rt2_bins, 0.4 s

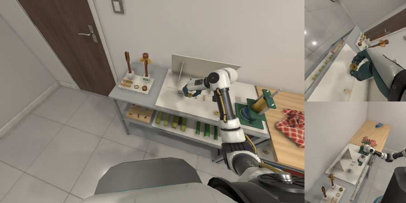R 501 -281 173, 23 -10 -97, 39 92 0, 21, tips 14 29 124, 23 64 126, 5 65 125, -10 43 56, -22 42 51. Base. Camera 70 -11 705, 60 -6 -79, -10 -99 0

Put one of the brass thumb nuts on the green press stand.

0 128 128 128 128 128 128 240 128 128 128 128 128 128 128 128 128 128 128 128 128 128 128 110 105 135
